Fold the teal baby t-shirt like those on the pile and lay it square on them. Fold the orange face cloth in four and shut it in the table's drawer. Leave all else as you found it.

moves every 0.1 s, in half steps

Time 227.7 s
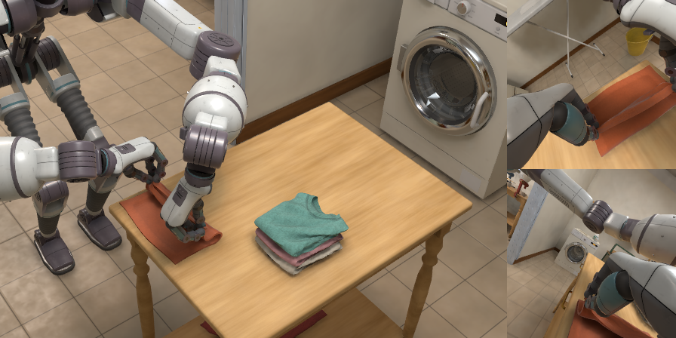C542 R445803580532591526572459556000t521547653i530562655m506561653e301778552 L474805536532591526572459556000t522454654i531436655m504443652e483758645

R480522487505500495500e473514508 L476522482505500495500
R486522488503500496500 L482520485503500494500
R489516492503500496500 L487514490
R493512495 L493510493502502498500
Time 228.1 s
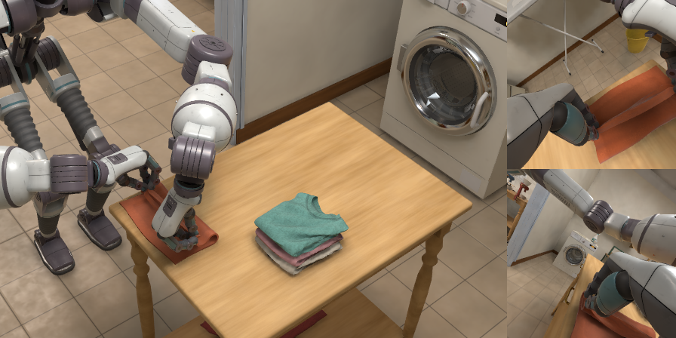C542 R442807578536589527570455555000t521547653i530562655m506561653e296781554 L470808534535589528570455555000t522454654i531436655m504443652e478759641

L496506497
L498502498500500498500
hold
hold
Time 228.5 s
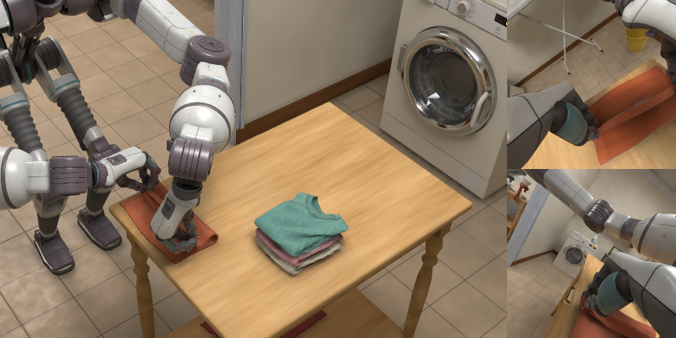C542 R442807578536589527570455555000t521547653i530562655m506561653e296781554 L470809533536589528570454555000t522454654i531436655m504443652e477759640

R498502500i498473487 L500500500m503508496
Rt504528488i498483492m501497497 L498502498t503469487i498518492m502502498
R498502498502500500500t502508496i499502498m500508500 L496502497t501490495i499500497m501489501
R498502498t502493500i502515501m500516501 L496502497t499506499i499487500m499485501
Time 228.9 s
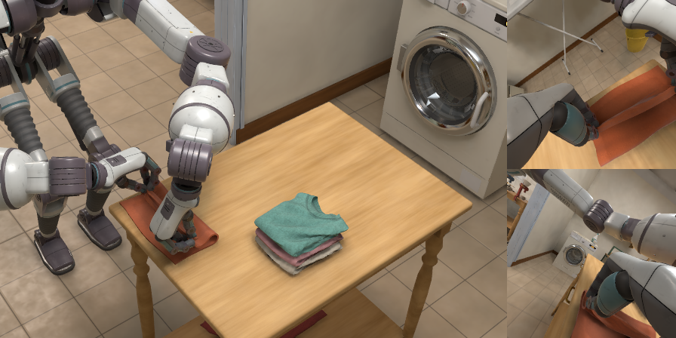C542 R442808577535589528570455555000t519548652i527566655m506565653e296782554 L470809533536589528570454555000t522452653i531432655m506437652e476759640

R498504500t503489501i505515500m500517502 Lt499510499i499484500m500482502
R498502500t503487502i503513500m500513502 L498502500500500502500t500513500i499488499m500484502
R498502498t500494501i501505500m500504501 L498502500t500507500i500495499m500493501
R498502498t500499500 L498504498t500502500i500501499m500499500
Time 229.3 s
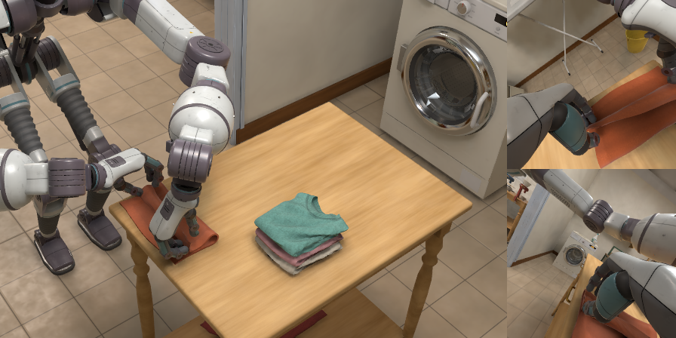C542 R441808577535589528570455555023t522536654i531580655m506580655e295782554 L469809533535589528570455555023t521464653i530420654m506420655e476759640

Ri499498500 Lt500499501
R498502500 L496502497
Rm500499500 Lt500499500
hold
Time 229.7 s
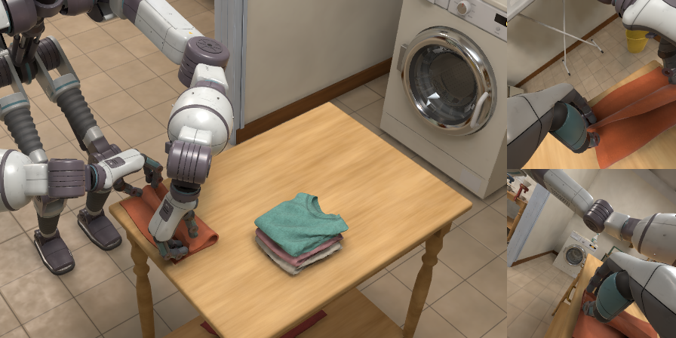C542 R441809577535589528570455555020t522537653i530578655m506578655e295782555 L469810532535589528570455555021t521462653i530421654m506421654e476760639

hold
R500500498
R497500495500498498500 L498500498
R493500493 L495500495
R487500490500500500500 L489500492
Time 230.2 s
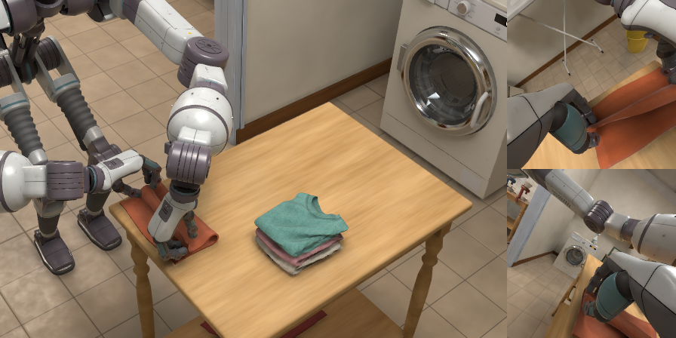C542 R440809576536589529570454555020t522537653i530578655m506578655e295783555 L468810532535589528570455555021t521462653i530421654m506421654e475760639

R484498488 L483498490
R480496483 L482496485500500498500
R477494480 L480496483
R477492480e482486501 L480494483498500500500e486488488
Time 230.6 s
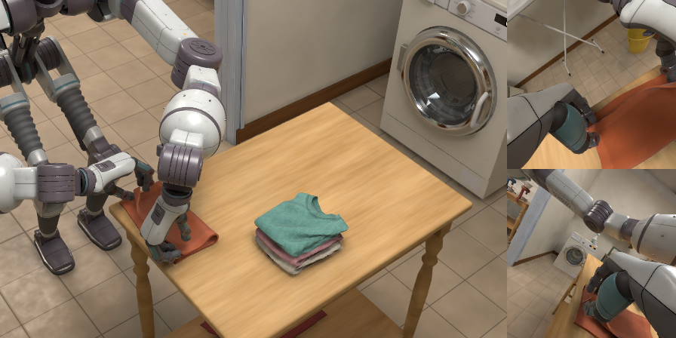C542 R436808573536589528570454555020t522537653i530578655m506578655e291782556 L464809529536589528570454555021t521462653i530421654m506421654e472759636

R477490480497500504500 L480490485495500503500
R478484483495500505500 L484482486495500505500
R480480485495500505500 L486480488495500505500
R486478488493498509500 L491476493493500507500
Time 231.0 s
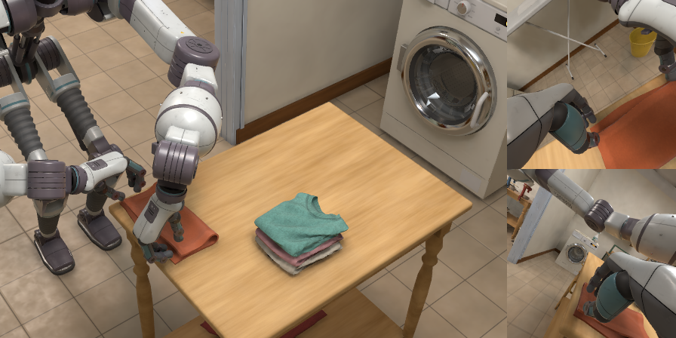C542 R431804569533591526571458556020t522537653i530578655m506578655e288778555 L461805526533591525572459556021t521462653i530421654m506421654e470757634

R493474493490500513500 L496474499490500511500
R502470500488500514500 L504472503490500515500
R504468501488500516500 L507470505488500516500
R502470500488500514500 L506470503488500516500
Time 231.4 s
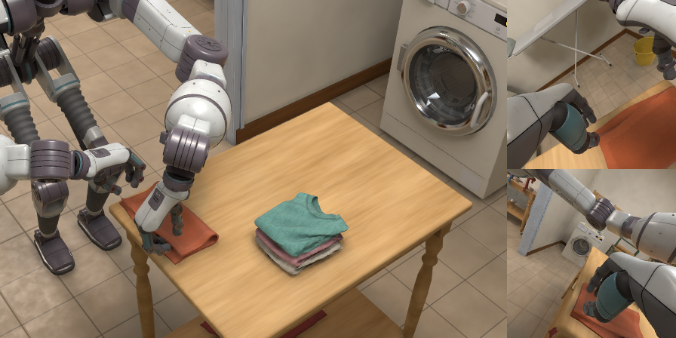C542 R430798568523596518575471559020t522537653i530578655m506578655e291772553 L461799526523596517575471559021t521462653i530421654m506421654e475758638

R500472500490500513500e516466490 L506474503490500513500
R500478500493500509500e513470492 L502480502493500509500
R502484500495500507500 L502486502495500505500
L502494502497500504500
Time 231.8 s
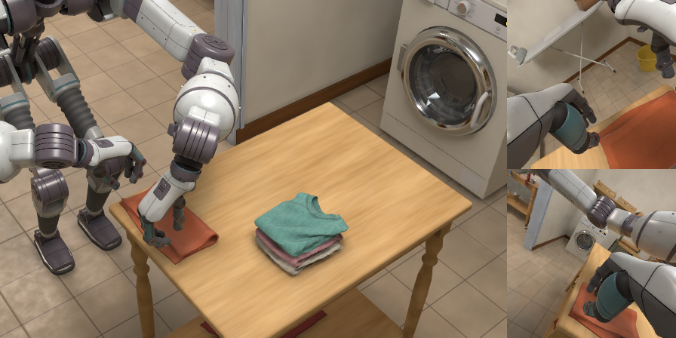C542 R430794569517598513577479561020t522537653i530578655m506578655e294766551 L461796526517598513577479560021t521462653i530421654m506421654e478759641

hold
R498500498
hold
hold
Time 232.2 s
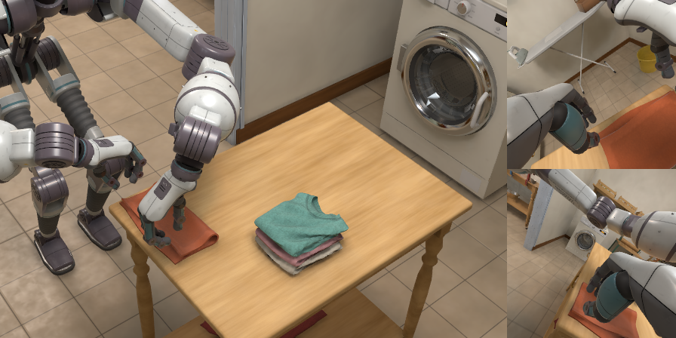C542 R430794568517598513577479561020t522537653i530578655m506578655e294766551 L461796526517598512577479560021t521462653i530421654m506421654e479759641

hold
R502500502500504500500t500497500i500504500m500504500 L506498503
R502498502498508502500t500494500i500506500m500506500 L511496508500500502500
R504498503497514504500 L518492515
R505498505497518506500t500497500 L525488522497500504500
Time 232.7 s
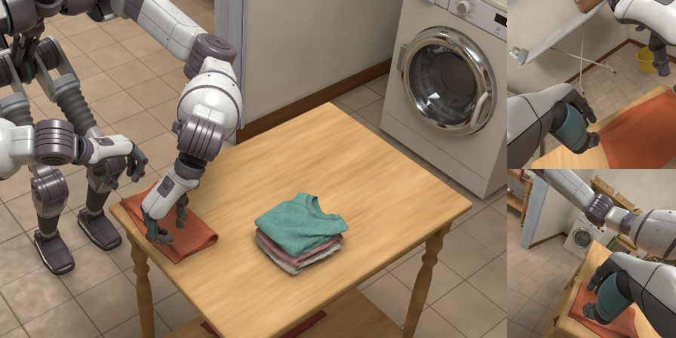C542 R431794569516598511580480556030t522533653i530583655m506583655e293765551 L463795528516598512577480560021t521462653i530421654m506421654e480759643

R505500507497524508500 L532486527497500504500e532498531
R505498507497528510500 L538486530497500506500
R505498507497530510500 L540484532497500506500
R507500507495530509500 L538486532497500506500
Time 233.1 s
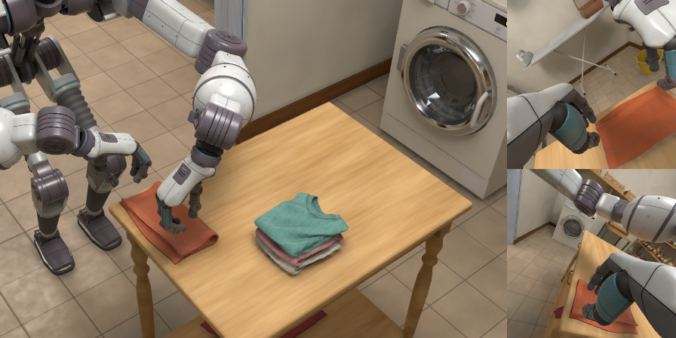C542 R432794570511599507591487540032t521532653i530584655m506584655e292761551 L470792534513599510578484561021t521462653i530421654m506421654e487759650

R507498505495530509500 L538488530497500504500
R507498505495530509500e503476496 L538488530497500504500
R507498507495528507500e507474497 L538488532497500506500
R507500507495528507500 L538490532497500506500
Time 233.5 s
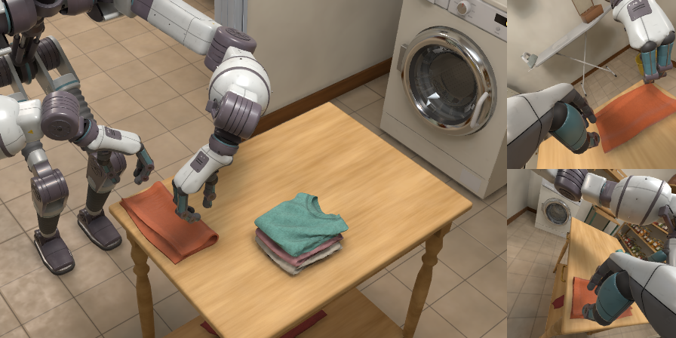C542 R433794571505600502598495520032t521532653i530584655m506584655e294756550 L478789540509599508578488561021t521462653i530421654m506421654e493761656

R507500507497530508500 L538492532495500505500
R507502505497530506500 L536494531
R507500505498530502500 L538494532497500504500
R505500507498532500500 L534492529497500504500e522502529
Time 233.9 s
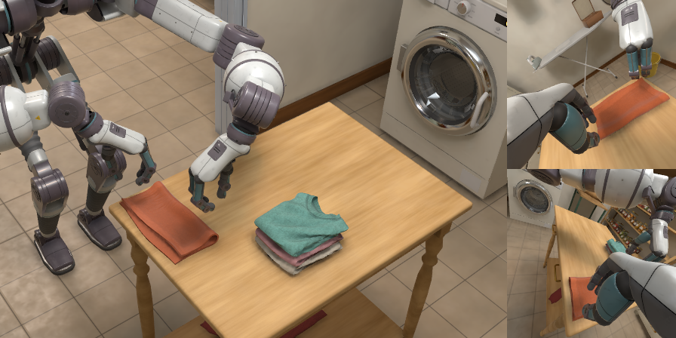C542 R434794572501600500600499498032t521532653i530584655m506584655e296754550 L486787547506600505579492561021t521462653i530421654m506421654e498763663

R505502507498532498500e506494499 L536494529e522498531
R505504507498530498500 L536494529499500504500e518500529
R505506505498530498500 L536494531497500504500e518504527
R507508505498532498500 L534498531497500504500e518506531
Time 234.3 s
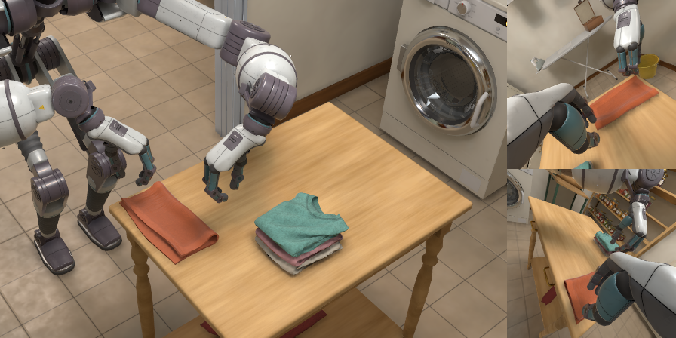C542 R435795573502600499597498475032t521532653i530584655m506584655e298753549 L493786553504600503579495561021t521462653i530421654m506421654e503763670

R507508507498532498500 L536496531
R507510507498530498500 L536496531497500504500
R505512507498530498500 L536498531
R505512507498530498500 L536500531499500504500
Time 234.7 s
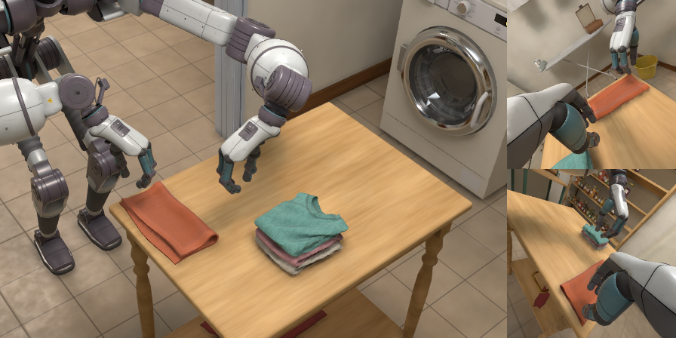C542 R437797574504600498589496454032t521532653i530584655m506584655e303755549 L501785559502600501579498562021t521462653i530421654m506421654e506764676

R507512505498532498500 L536498531
R507514505498532498500e535504497 L538498532498500502500
R507520507498530498500e537504497 L538500532
R507524507496530499500 L538500534
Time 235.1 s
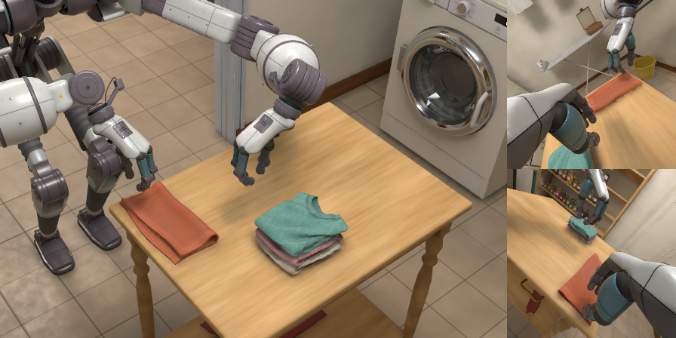C542 R438800576505600497576494435032t521532653i530584655m506584655e309756548 L509785566500600500579500562021t521462653i530421654m506421654e509765682

R505528505496526499500 L534500529e511496524
R506526503498522500500 L531500525e509492522
R504522503500516500500 L519500519
R504514503498512500500 L512500514
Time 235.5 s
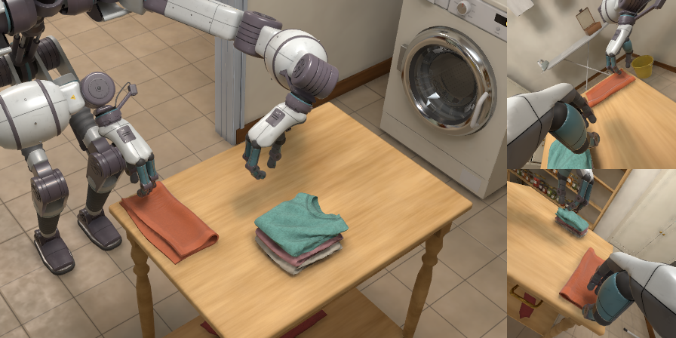C542 R439806576505600495564493423032t521532653i530584655m506584655e316759548 L515785571500600500579500562021t521462653i530421654m506421654e511765686

R502508500 L507500507
hold
hold
hold
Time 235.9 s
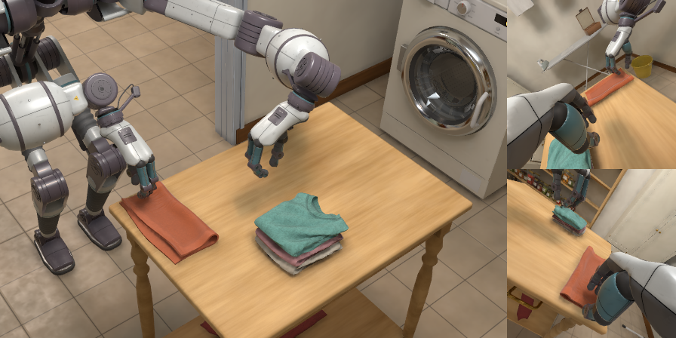C542 R440807576505600494562493422032t521532653i530584655m506584655e317760548 L516785572500600500579500562021t521462653i530421654m506421654e511765687

R500508500
R500518502498500498500
R500524502496500497500
R500522502496500497500
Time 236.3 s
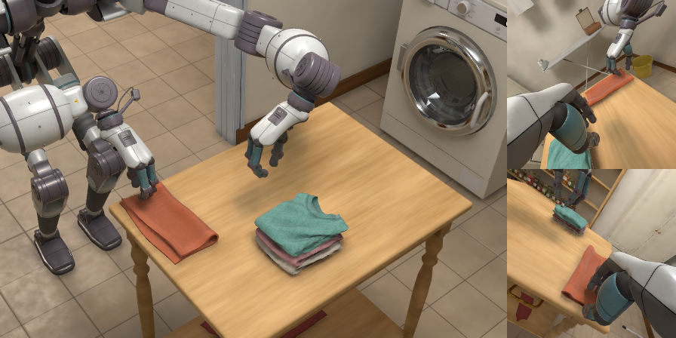C542 R440810576506600493561491422032t521532653i530584655m506584655e317762548 L516785572500600500579500562021t521462653i530421654m506421654e511765687

R500512502
hold
hold
R500502500
R500504500
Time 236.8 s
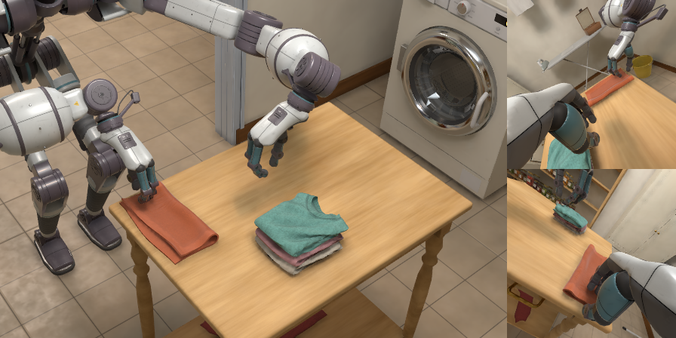C542 R440811577506599492561490422032t521532653i530584655m506584655e317763548 L516785572500600500579500562021t521462653i530421654m506421654e511765687

R500506500
R500506500
R502506500
R502508498
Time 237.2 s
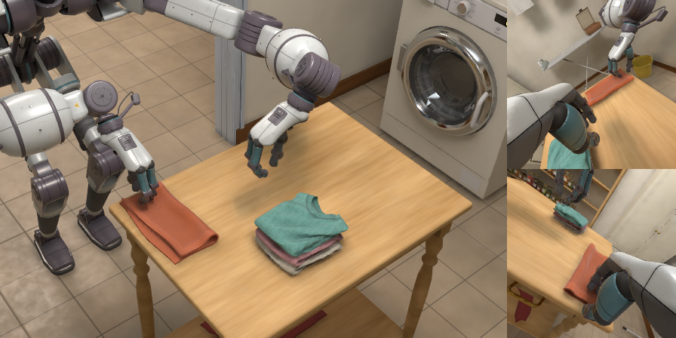C542 R440813576506599492561490422032t521532653i530584655m506584655e317764548 L516785572500600500579500562021t521462653i530421654m506421654e511765687

R500508498
R500508500
R500508500
Rm500501500
hold
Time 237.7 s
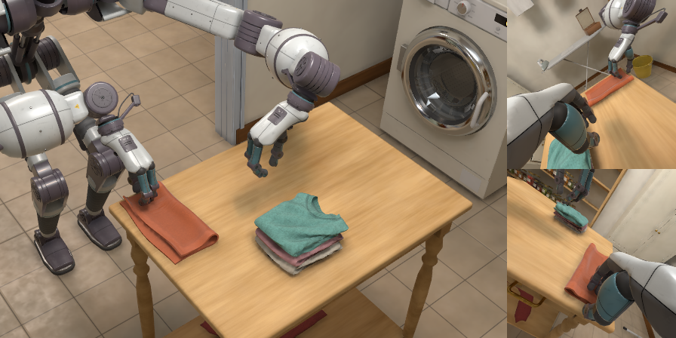C542 R440813576506599492561490422031t521532653i530584655m506584654e317765549 L516785572500600500579500562021t521462653i530421654m506421654e511765687

Rt500499500
hold
Ri501501500
hold
Rt500503500i500496500m500497500
Rt500504500i500495500m500495500
Ri500495500
Rt500504500i500494500m500495500
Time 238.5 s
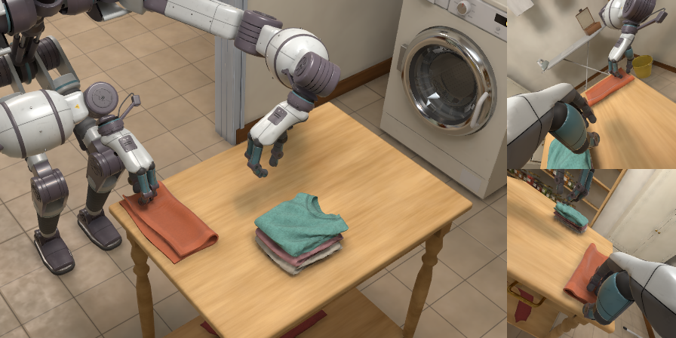C542 R440813576506599492561490422026t521534653i530581655m506580654e317765549 L516785572500600500579500562021t521462653i530421654m506421654e511765687

Rt500504500i500494500m500495500
Rt500504500i500494500m500495500
Rt500504500i500493499m500495500
Rt500504500i500493499m500495500
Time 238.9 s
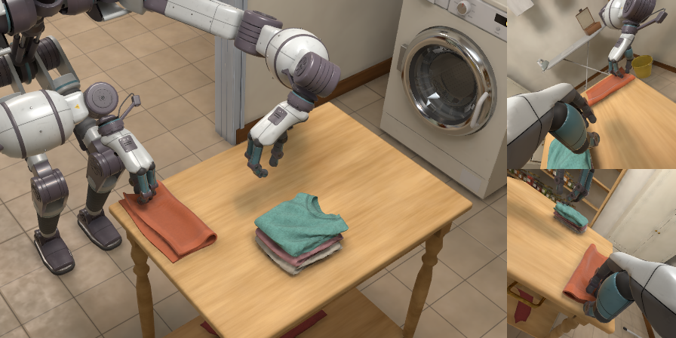C542 R440813576507599492561489422017t521538653i530575655m506575655e317765549 L516785572500600500579500562021t521462653i530421654m506421654e511765687

Rt500504500i500493499m500495500
Rt500505500i500494500m500495500
Rt500506500i500499500m500495500
Rt500507499m500494499
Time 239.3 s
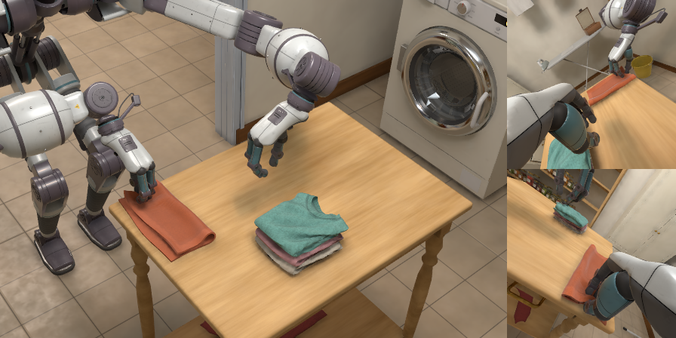C542 R440813576507599492561489422012t521539654i530571656m506571655e317765549 L516785572500600500579500562021t521462653i530421654m506421654e511765687

Rt500503499m500494499
Rt501510497i500493498m500497499
Rt502524492i499483494m501494496
Rt504538485i499475490m501489494
